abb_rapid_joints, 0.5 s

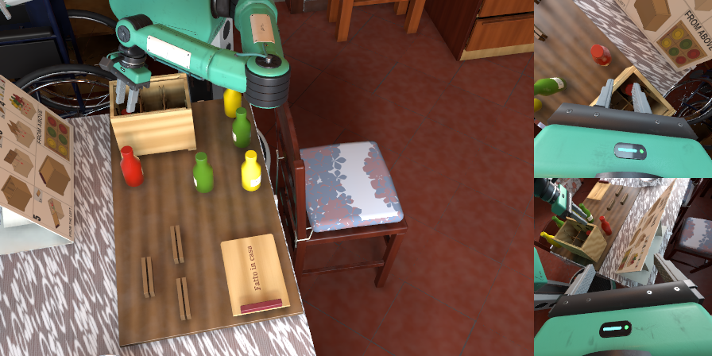R joints 26 64 19 125 -66 94 -13, 426 -343 377, 35 68 -64, 88 -47 -2, 110. L joints 101 28 -90 133 -100 83 82, 424 25 222, 32 -15 -94, -41 -91 0, 35. Torso joints 566. Base. Camera 1305 710 1281, -58 -19 -79, -33 94 2
T_ROB_R: MoveAbsJ [25.8,64.1,19.5,125.0,-66.5,93.6,-12.9], vmax, fine, tool0;
T_ROB_R: g_MoveTo 110.0;
T_ROB_L: MoveAbsJ [100.8,28.2,-90.5,132.6,-100.5,83.4,81.7], vmax, fine, tool0;
T_ROB_L: g_MoveTo 34.8;
Set_torso [566.0];
Set_base [0.0,0.0,0.0];

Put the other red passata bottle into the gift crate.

T_ROB_R: MoveAbsJ [25.7,64.1,19.6,125.0,-66.5,93.7,-12.9], vmax, fine, tool0;
T_ROB_L: MoveAbsJ [98.5,38.2,-91.7,125.4,-97.7,77.4,54.4], vmax, fine, tool0;
T_ROB_L: g_MoveTo 53.8;
